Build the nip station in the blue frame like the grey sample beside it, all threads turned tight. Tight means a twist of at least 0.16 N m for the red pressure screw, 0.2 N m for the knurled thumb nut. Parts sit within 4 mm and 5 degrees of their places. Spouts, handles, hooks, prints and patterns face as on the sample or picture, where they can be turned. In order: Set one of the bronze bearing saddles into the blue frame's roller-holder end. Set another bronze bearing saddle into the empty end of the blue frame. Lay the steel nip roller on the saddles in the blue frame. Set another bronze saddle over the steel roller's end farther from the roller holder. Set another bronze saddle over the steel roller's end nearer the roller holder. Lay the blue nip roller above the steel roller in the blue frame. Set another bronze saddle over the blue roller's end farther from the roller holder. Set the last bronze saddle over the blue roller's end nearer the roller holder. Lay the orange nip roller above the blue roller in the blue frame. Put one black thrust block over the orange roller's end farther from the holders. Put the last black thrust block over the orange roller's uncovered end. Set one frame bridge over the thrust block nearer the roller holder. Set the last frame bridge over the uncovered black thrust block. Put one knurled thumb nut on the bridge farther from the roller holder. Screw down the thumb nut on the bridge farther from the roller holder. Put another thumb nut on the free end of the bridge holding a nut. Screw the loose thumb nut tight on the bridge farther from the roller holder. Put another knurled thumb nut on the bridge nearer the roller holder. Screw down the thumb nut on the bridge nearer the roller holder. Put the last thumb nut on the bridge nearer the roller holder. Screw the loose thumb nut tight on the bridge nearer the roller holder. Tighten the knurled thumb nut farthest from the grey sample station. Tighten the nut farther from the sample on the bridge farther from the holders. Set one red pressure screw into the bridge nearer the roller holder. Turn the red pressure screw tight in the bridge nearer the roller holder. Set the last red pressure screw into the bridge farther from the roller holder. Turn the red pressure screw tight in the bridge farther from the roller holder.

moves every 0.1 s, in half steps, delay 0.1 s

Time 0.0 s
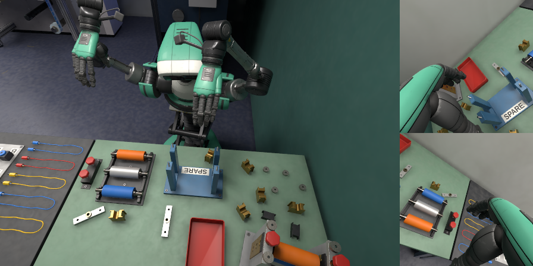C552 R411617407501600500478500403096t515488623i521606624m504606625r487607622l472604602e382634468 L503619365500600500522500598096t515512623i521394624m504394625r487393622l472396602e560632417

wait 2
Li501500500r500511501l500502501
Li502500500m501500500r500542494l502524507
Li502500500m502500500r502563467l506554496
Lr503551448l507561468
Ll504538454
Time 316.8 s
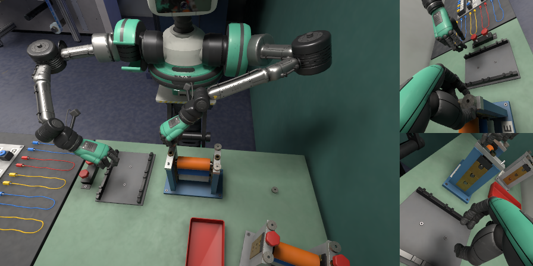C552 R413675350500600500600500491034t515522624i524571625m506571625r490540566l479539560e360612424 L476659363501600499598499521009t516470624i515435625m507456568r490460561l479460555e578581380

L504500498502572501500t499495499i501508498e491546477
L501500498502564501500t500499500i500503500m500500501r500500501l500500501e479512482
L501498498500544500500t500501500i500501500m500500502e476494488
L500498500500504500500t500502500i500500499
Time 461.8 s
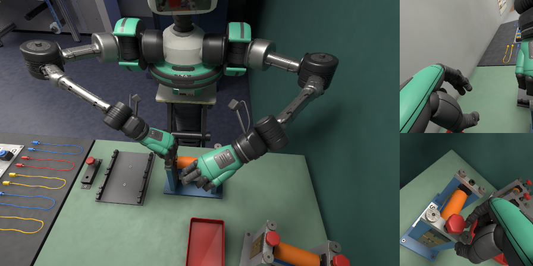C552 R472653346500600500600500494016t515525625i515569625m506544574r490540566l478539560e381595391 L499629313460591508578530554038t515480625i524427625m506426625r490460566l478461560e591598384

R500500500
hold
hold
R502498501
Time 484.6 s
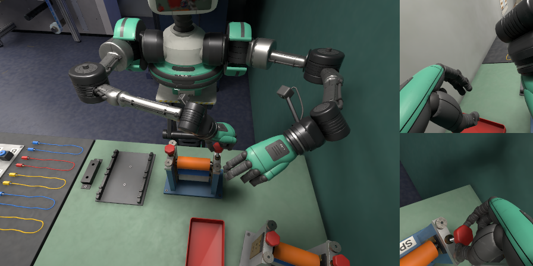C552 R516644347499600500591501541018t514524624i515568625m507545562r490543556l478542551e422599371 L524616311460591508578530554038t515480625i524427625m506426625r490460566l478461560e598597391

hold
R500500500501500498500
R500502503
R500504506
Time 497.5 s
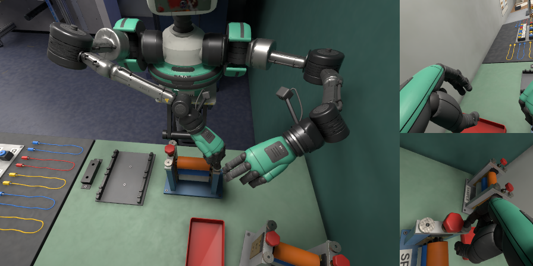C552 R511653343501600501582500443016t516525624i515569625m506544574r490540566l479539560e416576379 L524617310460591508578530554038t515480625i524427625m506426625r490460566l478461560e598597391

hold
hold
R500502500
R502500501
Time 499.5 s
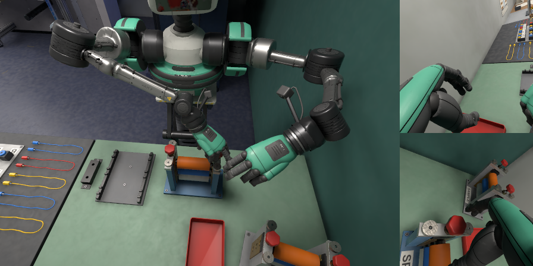C552 R513653345500600500582500443094t515494624i524602625m506602625r490540566l479539560e417575380 L524616311460591508578530554038t515480625i524427625m506426625r490460566l478461560e598597391

R519498514t500514500i500489500m500488500
R513498516t500514500i500489500m500487500
R508500515t500514500i500489500m500488500
R505500510t500513500i500489500m500488500
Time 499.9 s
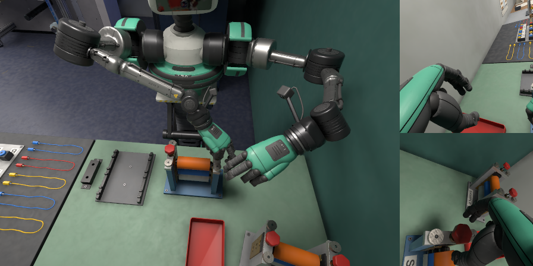C552 R517653348500600500582500443059t515512624i524587626m506586625r490540566l479539560e420574380 L524616311460591508578530554038t515480625i524427625m506426625r490460566l478461560e598597391

Rt500510500i500489500m500488500
Rt500509500i500488500m500488500
Rt500508500i500487500m500488500
Rt500502500i500487500m500488500
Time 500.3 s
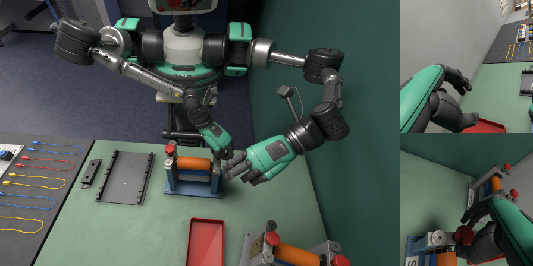C552 R518653348500600500582500443033t515524624i524573626m506571625r490540566l479539560e421574380 L524616311460591508578530554038t515480625i524427625m506426625r490460566l478461560e598597391

Rt501508498i499497499m500496499r500500499l500500499
Rt502521493i499494497m500491495r500500497l501500497
Rt503534487i498489495m499487493
Rt503531488r500500497l501500497
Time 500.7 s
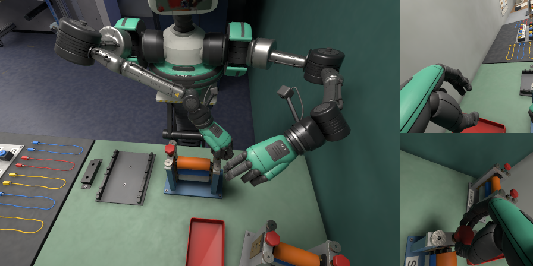C552 R518653348500600500582500443028t515526624i524567625m506570625r490540564l479539558e421574380 L524616311460591508578530554038t515480625i524427625m506426625r490460566l478461560e598597391

Rt503532488i498485496m499482494r500500497l501500497
Rm500482493r500500497
Rr500500497l500500498
Rr500500497l500500498
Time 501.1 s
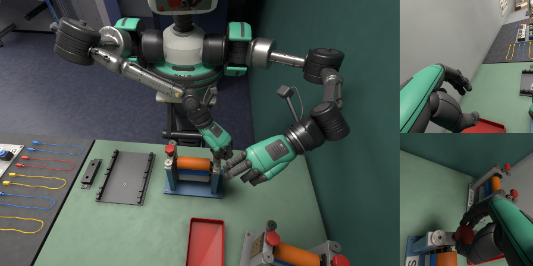C552 R518653348500600500582500443026t515527624i524567625m506569625r490540561l480539555e421574380 L524616311460591508578530554038t515480625i524427625m506426625r490460566l478461560e598597391

hold
Rr500501498l500501498
Rt502526491i499489497m499486495r500501498
Rt502522493i499491498m500487496
Rr499501499l500501499
Rm500487495
hold
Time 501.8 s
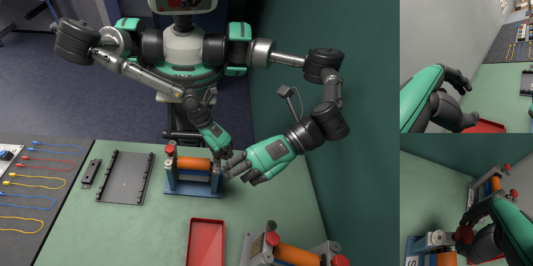C552 R518653348500600500582500443027t515526624i524567625m506569625r490542556l478541551e421574380 L524616311460591508578530554038t515480625i524427625m506426625r490460566l478461560e598597391

Rt501523493i498491497r500502499l500501499
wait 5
R500500500500504500500
R500498500500510500500
R500498500500516500500e506500500
R501498498499524502500t502525492m499486495e508504497
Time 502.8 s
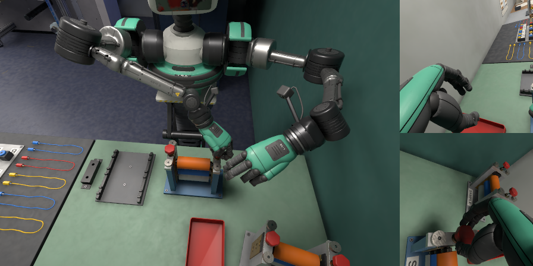C552 R518653348500600501580500440027t514526624i524567625m506570625r490543556l478542551e422573380 L524616311460591508578530554038t515480625i524427625m506426625r490460566l478461560e598597391

R501498498499532502500t504528490i499489497m499485494
R501498498498534499500t505531488i498488496m499483493
R501498498498532499500t506533487i498488496
R501498498500532500500m500482492
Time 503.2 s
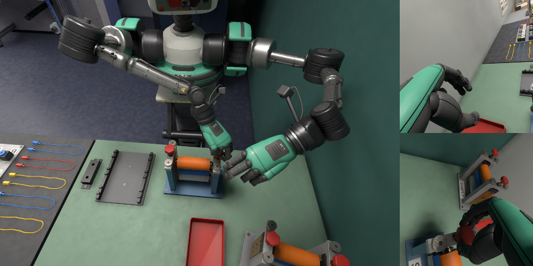C552 R518653348500600500566500425026t512526624i524566625m506569625r490543556l478542551e425572380 L524616311460591508578530554038t515480625i524427625m506426625r490460566l478461560e598597391

R501498498500528500500m500482493
R500498497500520500500e520488507
R498498499500514500500t510533488
R498498499499512502500
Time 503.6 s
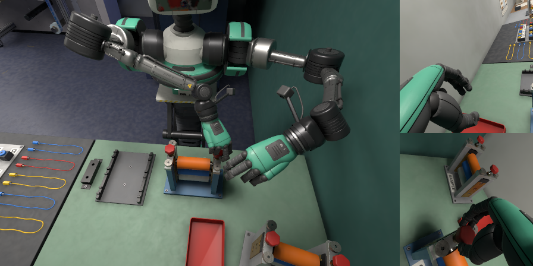C552 R518653349500600501550500413026t510527624i524565624m506570625r490543556l478542551e429570381 L524616311460591508578530554038t515480625i524427625m506426625r490460566l478461560e598597391

R498498499499512502500t512533487i498489497m499481492
R498498499500512500500
R498498499500512500500
R500498500500512500500
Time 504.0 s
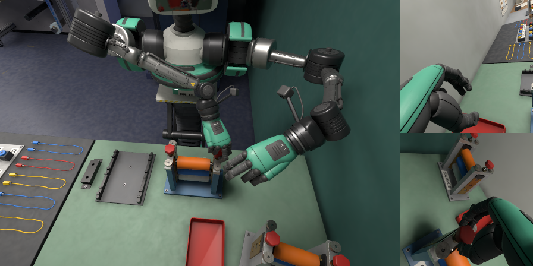C552 R518653348500600500543500410026t511527624i524565625m507570625r490543556l478542551e431569382 L524616311460591508578530554038t515480625i524427625m506426625r490460566l478461560e598597391

R500500500500498500500
Rt513533487i497488496
hold
hold
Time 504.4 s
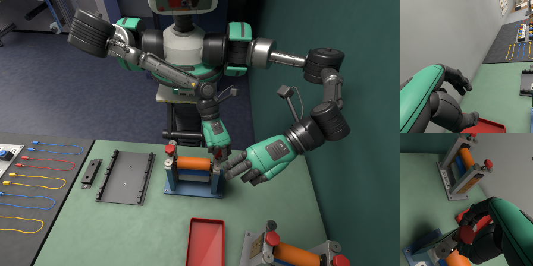C552 R518653348500600500542500409026t511527624i524566625m506570625r490543556l478542551e431569382 L524616311460591508578530554038t515480625i524427625m506426625r490460566l478461560e598597391

hold
Rt509524492i498491498m499486495
Rt503507499i500498500m500496499
Rt500499500i500501500m500501500
Rt500499500i500501500m500501500
Rt500499500i500502500m500502500
Rt501498500i500502500m500502500
Rt501493500i500507500m500506500r500499502l500499501
Rt503489500i499510500m500508500r500498504l500498504
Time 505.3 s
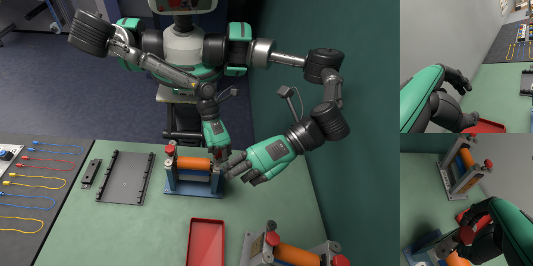C552 R518653348500600500542500409032t511524624i524568625m506573626r490543556l478542551e431569382 L524616311460591508578530554038t515480625i524427625m506426625r490460566l478461560e598597391

Rt503493500i499508500m500505500r500499503l500499503
Rt502497500m500501500r500499506l501499505
hold
R499498502r500500504l500500503
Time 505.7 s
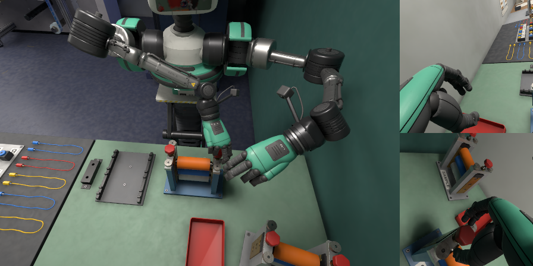C552 R518653348500600500542500409049t514515624i523578625m506579626r490541560l478540554e431569382 L524616311460591508578530554038t515480625i524427625m506426625r490460566l478461560e598597391

R499496502t501501500r500500502l500500502
R500492500r500500502l500500502
R500484500
R500464500r500499501
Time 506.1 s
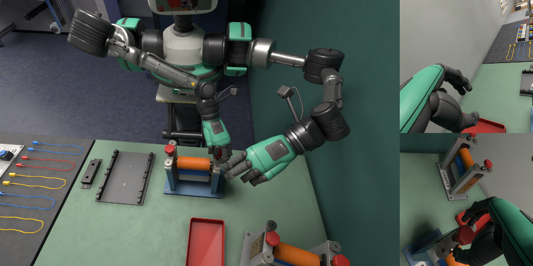C552 R518653348500600500542500409048t515515624i523578625m506578626r490541564l478540558e431569382 L524616311460591508578530554038t515480625i524427625m506426625r490460566l478461560e598597391

R500446500t500496500i500503500m500503500
R500430500t500491500i500509500m500509500l501499501e484476518
R499428502t500489500i500511500m500511500e486476519
R499444502e488484514
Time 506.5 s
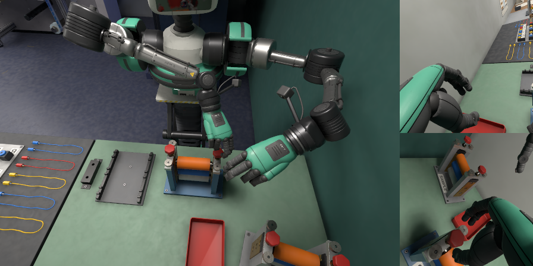C552 R518644348500600500542500409051t515514624i523580625m506580626r490540566l478540559e428566384 L524616311460591508578530554038t515480625i524427625m506426625r490460566l478461560e598597391

R500466500e495492506
R501484498
hold
hold
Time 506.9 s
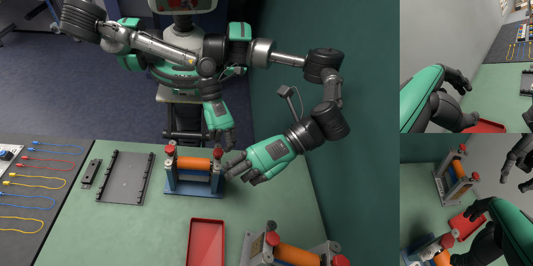C552 R518633348500600500542500409070t515504624i523589625m506590626r490540566l479539560e427563386 L524616311460591508578530554038t515480625i524427625m506426625r490460566l478461560e598597391

hold
R499498502
hold
hold
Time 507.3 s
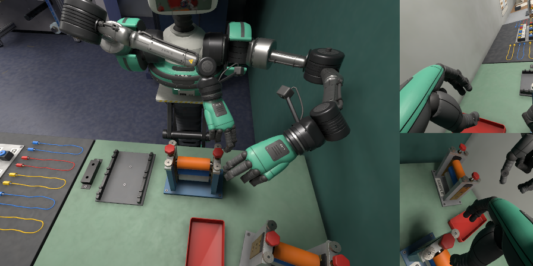C552 R518633348500600500542500409070t515504624i523589625m506590626r490540566l479539560e427563386 L524616311460591508578530554038t515480625i524427625m506426625r490460566l478461560e598597391

R500500500
hold
hold
hold
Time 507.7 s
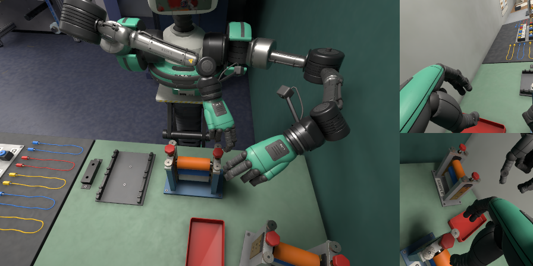C552 R518633349500600500542500409070t515504624i523589625m506590626r490540566l479539560e427563386 L524616311460591508578530554038t515480625i524427625m506426625r490460566l478461560e598597391

done
